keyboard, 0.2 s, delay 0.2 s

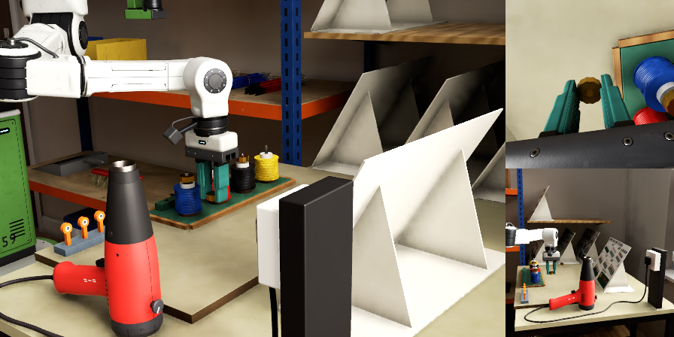R -87 391 1176, 0 100 0, -79 0 61, 28. Base. Camera 484, -1 28 96, 100 3 0

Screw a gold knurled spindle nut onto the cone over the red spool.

> a1 r15 w19 q20 x28
